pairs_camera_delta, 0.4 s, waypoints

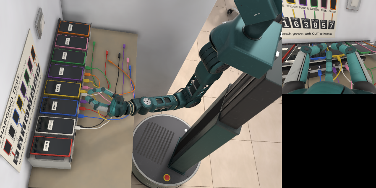R -213 11 1128, -94 -35 -7, 14 -54 83, 16, tips 0 -16 153, 14 8 153, -14 8 153. Base. Camera 1228, 17 -47 -87

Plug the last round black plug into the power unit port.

position x=+11 y=-32 z=+14 rotation rx=+27.6 ry=+0.0 rz=+7.6 grip=+1 thumb thumb_x=+0 thumb_y=+0 thumb_z=+0 index index_x=+0 index_y=+0 index_z=+0 middle middle_x=+0 middle_y=+0 middle_z=+0 | base forward=+0 left=+0 turn_left=+0.0
